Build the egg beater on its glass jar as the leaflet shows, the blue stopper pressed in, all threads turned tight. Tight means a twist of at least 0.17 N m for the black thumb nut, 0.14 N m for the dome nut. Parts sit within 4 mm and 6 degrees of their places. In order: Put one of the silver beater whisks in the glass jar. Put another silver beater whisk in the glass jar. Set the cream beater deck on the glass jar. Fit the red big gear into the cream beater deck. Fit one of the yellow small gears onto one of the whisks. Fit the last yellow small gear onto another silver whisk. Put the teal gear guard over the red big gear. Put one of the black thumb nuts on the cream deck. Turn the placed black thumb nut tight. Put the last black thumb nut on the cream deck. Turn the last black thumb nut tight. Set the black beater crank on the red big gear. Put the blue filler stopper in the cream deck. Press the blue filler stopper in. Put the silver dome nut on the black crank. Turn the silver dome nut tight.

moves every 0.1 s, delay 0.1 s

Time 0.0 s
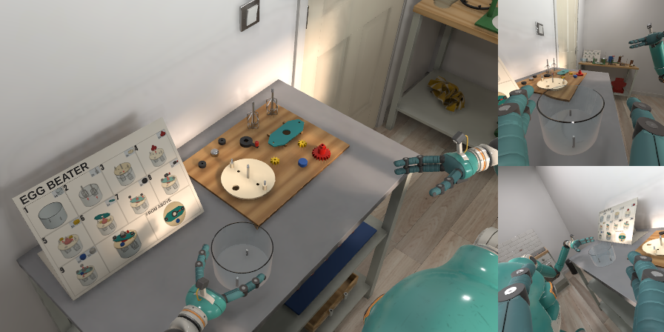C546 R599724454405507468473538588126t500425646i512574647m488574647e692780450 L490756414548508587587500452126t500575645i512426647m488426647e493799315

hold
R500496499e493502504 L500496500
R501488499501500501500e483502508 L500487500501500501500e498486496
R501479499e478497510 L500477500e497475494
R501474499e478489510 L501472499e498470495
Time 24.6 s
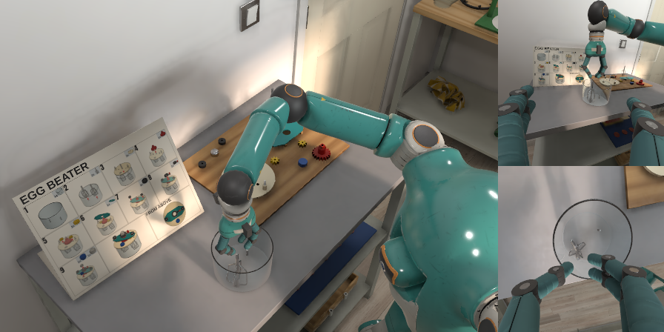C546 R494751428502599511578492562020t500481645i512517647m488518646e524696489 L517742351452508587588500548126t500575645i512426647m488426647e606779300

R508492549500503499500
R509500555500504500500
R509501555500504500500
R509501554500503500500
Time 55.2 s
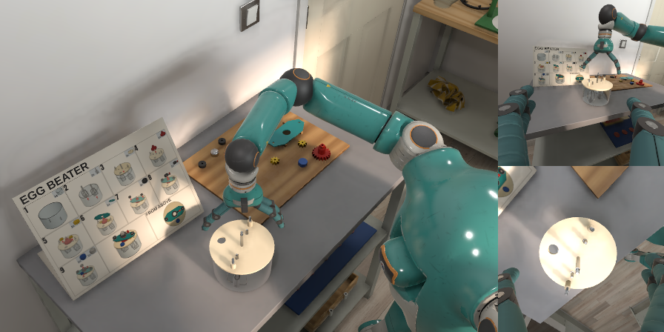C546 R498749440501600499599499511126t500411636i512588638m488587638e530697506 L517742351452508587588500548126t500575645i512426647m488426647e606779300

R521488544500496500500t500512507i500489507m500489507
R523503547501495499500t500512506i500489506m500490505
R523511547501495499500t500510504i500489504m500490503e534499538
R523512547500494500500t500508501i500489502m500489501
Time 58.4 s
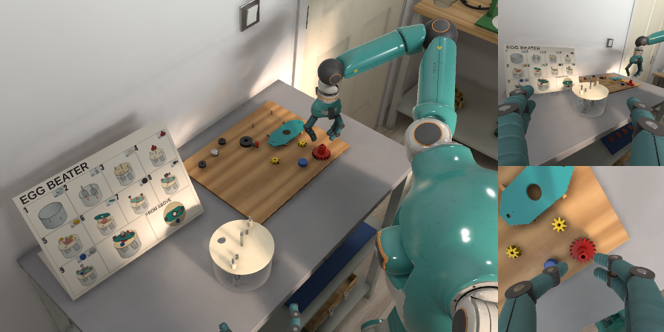C546 R557767538501600500597499526036t500473645i512526646m488526647e627688549 L506742371467508594594500533126t500575645i512426647m488426647e586779305

hold
hold
hold
R501506500
R501512500
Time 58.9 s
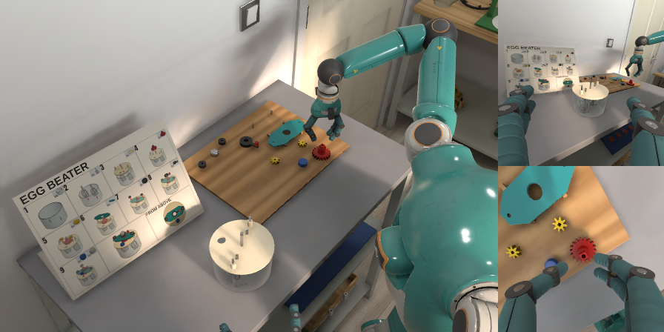C546 R557767538501600501597498526036t500473645i512526646m488526647e627688549 L506742371467508594594500533126t500575645i512426647m488426647e586779305

R501518501
R501521501
R502520501
R501516501500500501500
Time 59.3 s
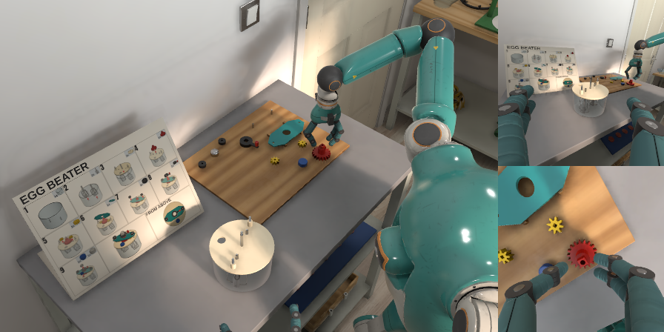C546 R557774538502600500597498526036t500473645i512526646m488526647e625688550 L506742371467508594594500533126t500575645i512426647m488426647e586779305

R501511500
R500508500
R500506500
R500504500
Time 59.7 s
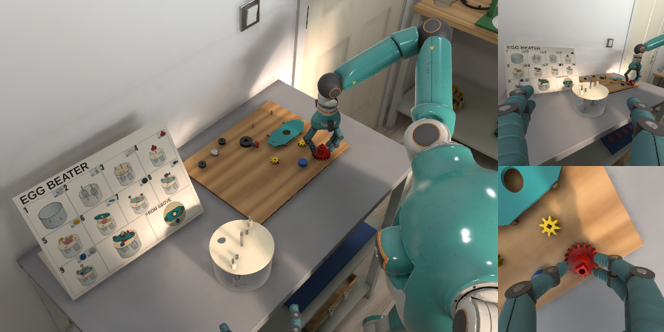C546 R557780538501600500597499526036t500473645i512526646m488526647e623688550 L506742371467508594594500533126t500575645i512426647m488426647e586779305

R500502500
hold
hold
Rt500504500i500496500m500496500
Rt500505500i500495500m500495500
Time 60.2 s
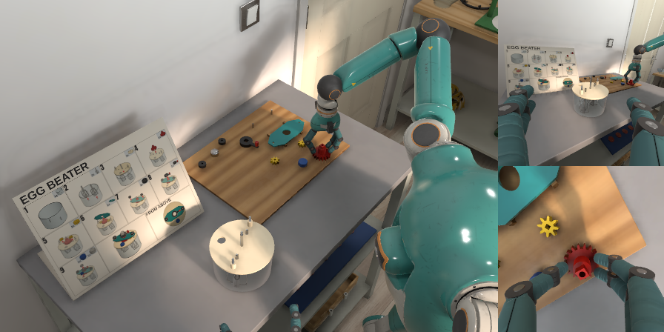C546 R557781538501600500597499526036t500473645i512526646m488526647e623688551 L506742371467508594594500533126t500575645i512426647m488426647e586779305

hold
Rt500505500i500495500m500495500
Rt500505500i500495500m500495500
Rt500505500i500495500m500495500
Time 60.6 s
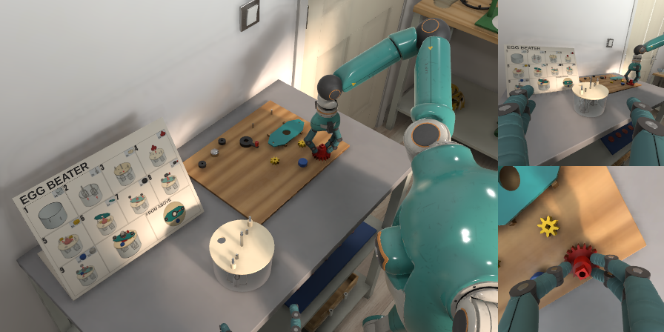C546 R557781538501600500597499526024t500479645i512520646m488520647e623688550 L506742371467508594594500533126t500575645i512426647m488426647e586779305

Rt500505500i500495500m500495500
Rt500505500i500495500m500495500
Rt500499500i500499500m500498500
Rt500507497i500495498m500494498
Rt500515493i500489495m500489495
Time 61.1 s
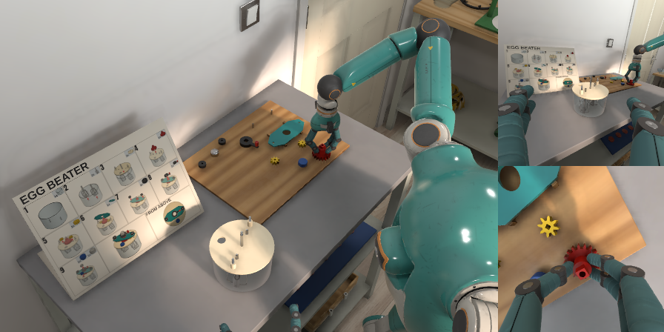C546 R557781538501600500597499526017t500482646i512516647m488516647e623688550 L506742371467508594594500533126t500575645i512426647m488426647e586779305

Rt500522489i500484493m500484493
R500499500t500520491
R500494500t500520491
R499488500
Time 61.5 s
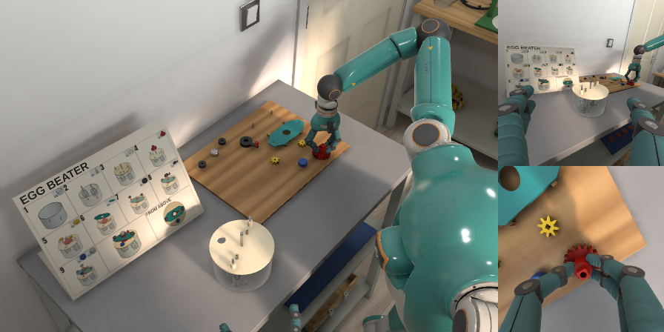C546 R557781538501600500597499526013t500485644i512515646m488515646e623688550 L506742371467508594594500533126t500575645i512426647m488426647e586779305

R500485500
R500486500
R500491500
hold
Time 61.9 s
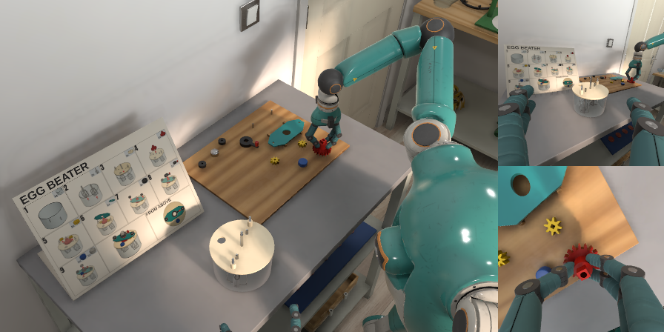C546 R557775538501600500597499526013t500485644i512515646m488515646e625687550 L506742371467508594594500533126t500575645i512426647m488426647e586779305

hold
hold
R496490493
R491479486
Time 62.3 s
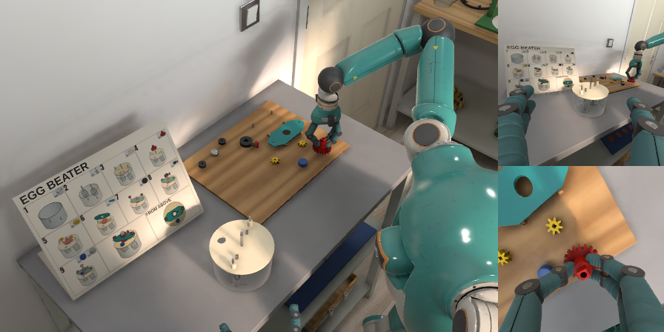C546 R557774538501600500597499526013t500485644i512515646m488515646e625687550 L506742371467508594594500533126t500575645i512426647m488426647e586779305

R486469478500502500500
R482464471499505499500
R478468464499508499500
R475476459500510499500
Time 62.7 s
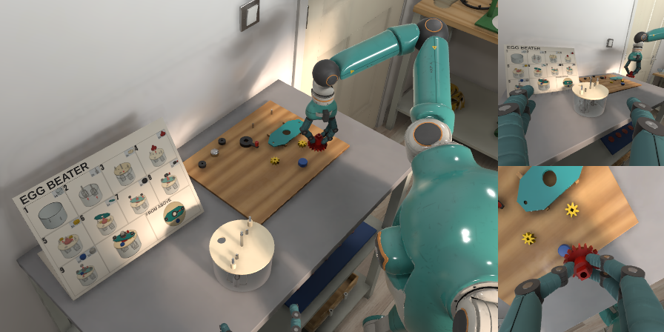C546 R550761527501600500598499521013t500485644i512515646m488515646e621688551 L506742371467508594594500533126t500575645i512426647m488426647e586779305

R473483455500512500500
R472487454499515500500
R472489454499517500500
R472489455499517499500e444505491
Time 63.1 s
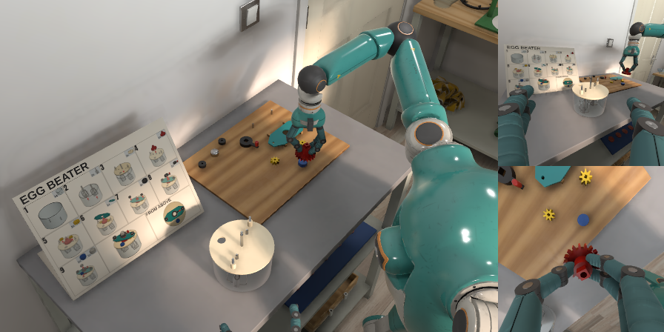C546 R539754508501600500600499501013t500485644i512515646m488515646e602692553 L506742371467508594594500533126t500575645i512426647m488426647e586779305

R472489454499517499500e444503486
R472488454499517500500e446502481
R473489454499517500500
R472488454500517500500
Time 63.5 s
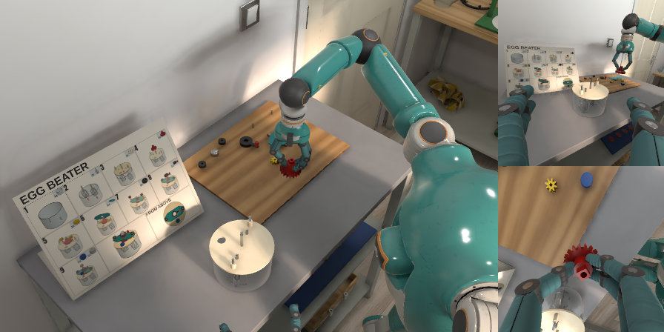C546 R527749488502600499597498477013t500485644i512515646m488515646e577694547 L506742371467508594594500533126t500575645i512426647m488426647e586779305

R472489454500517499500
R472489454499517500500
R472488455499517500500
R473488455499516500500
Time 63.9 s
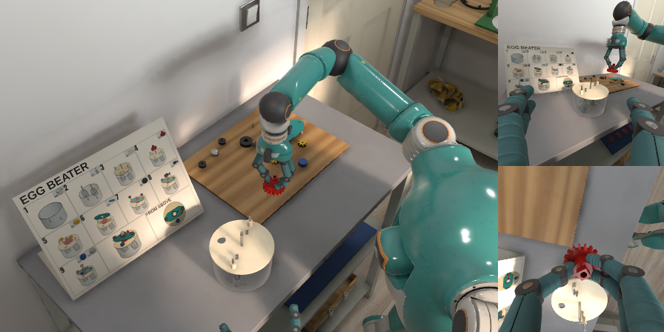C546 R515744469502600498588497453013t500485644i512515646m488515646e557694534 L506742371467508594594500533126t500575645i512426647m488426647e586779305

R472490454499515500500e469491458
R472492455500513500500t500518492m500484493
R475496459500510500500
R479502465500507500500
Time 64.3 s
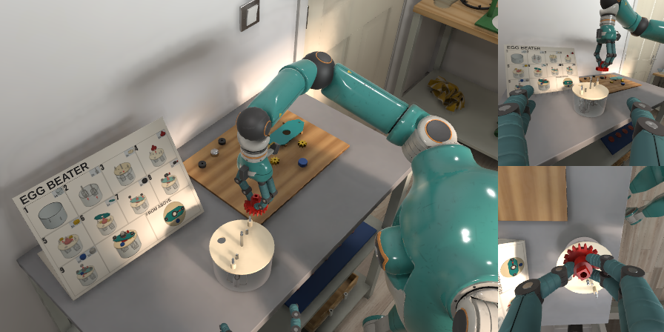C546 R503740449503600497577496436013t500485644i512515646m488515646e543691515 L506742371467508594594500533126t500575645i512426647m488426647e586779305

R484505473499505501500
R488506480499503501500
R492505487
R494504491
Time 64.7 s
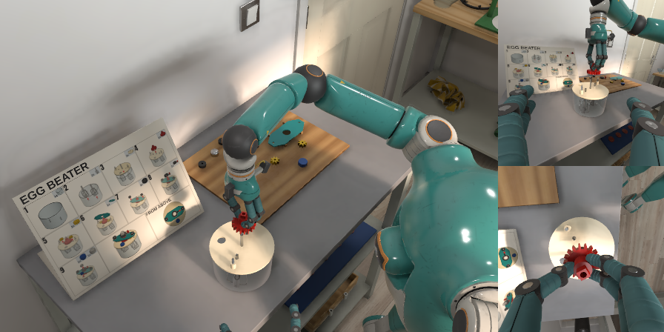C546 R497742438503600497572496431013t500485644i512515646m488515646e536692503 L506742371467508594594500533126t500575645i512426647m488426647e586779305

R497502495
R499501498
hold
hold
R500501500500501500500
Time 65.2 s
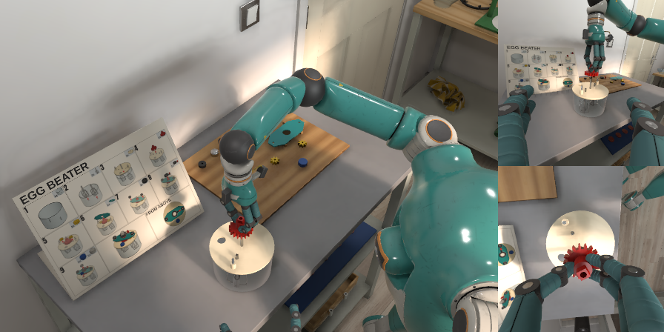C546 R495743436502600496572496431013t500485644i512515646m488515646e535693500 L506742371467508594594500533126t500575645i512426647m488426647e586779305

R500502500
R501503500501500500500
R501504500
R501505499501500501500
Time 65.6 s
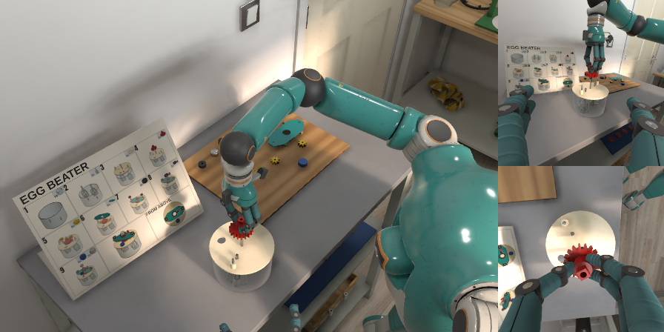C546 R496744436502600497572497430013t500485644i512515646m488515646e535693500 L506742371467508594594500533126t500575645i512426647m488426647e586779305

R500506499
R500506500
R500506501
R500506501
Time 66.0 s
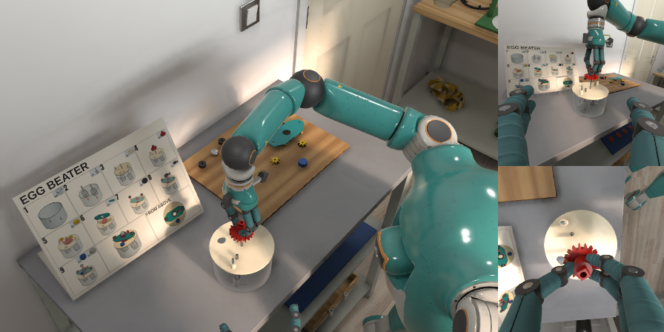C546 R496746436501600498572498430013t500485644i512515646m488515646e535694500 L506742371467508594594500533126t500575645i512426647m488426647e586779305

R500506500
R500506500
R500506500
R500508500
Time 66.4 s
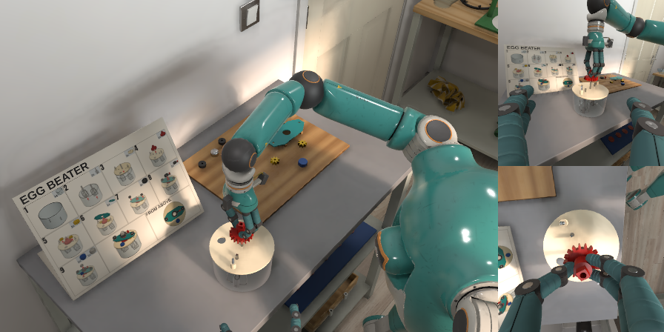C546 R496748436501600498572498430013t500485644i512515645m488515646e535695501 L506742371467508594594500533126t500575645i512426647m488426647e586779305

R500500500500500500500
hold
hold
hold
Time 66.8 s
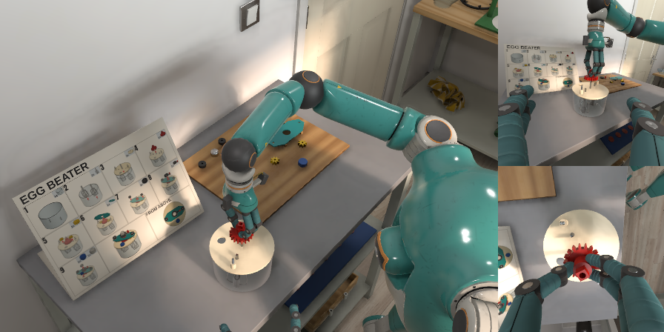C546 R496748436501600498572498430013t500484645i512514645m488514646e535695501 L506742371467508594594500533126t500575645i512426647m488426647e586779305

hold
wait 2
R500500500500500499500
R500499499
R500500499
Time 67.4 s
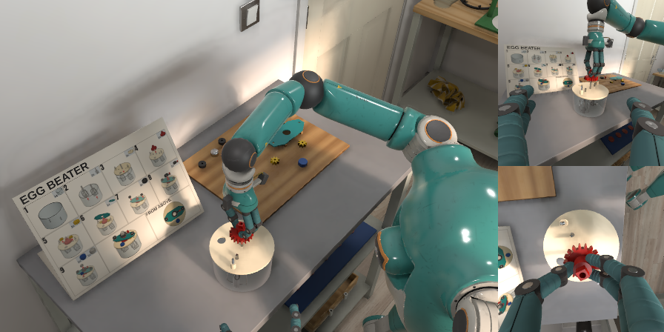C546 R496748436501600498572497430013t500484645i512514645m488514646e535695501 L506742371467508594594500533126t500575645i512426647m488426647e586779305

R501502500
R501505500
R500506500
R500506500
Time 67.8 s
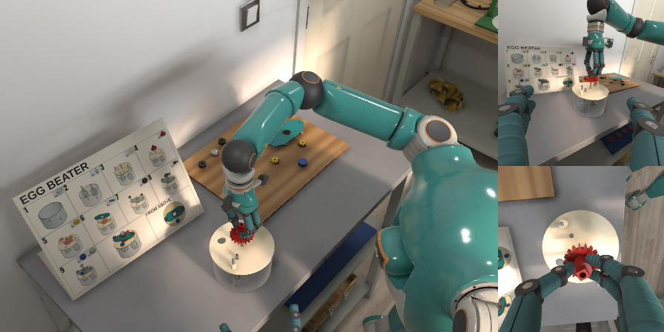C546 R496749436502600498572497430013t500484645i512514645m488514646e535695501 L506742371467508594594500533126t500575645i512426647m488426647e586779305

R500506500
R500506500
R500506500
R500506500
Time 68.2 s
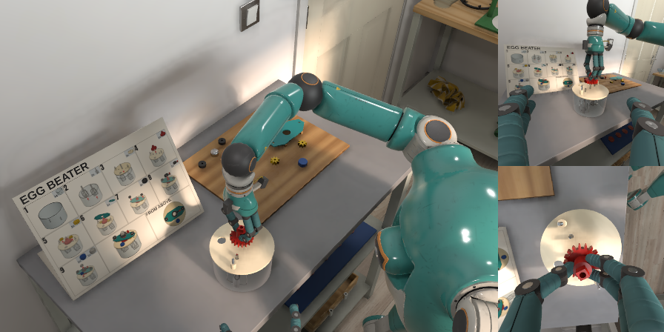C546 R496752436502600498572497430013t500484645i512514645m488514646e534697501 L506742371467508594594500533126t500575645i512426647m488426647e586779305

R500505500
R500505500
R499506500
R499506500
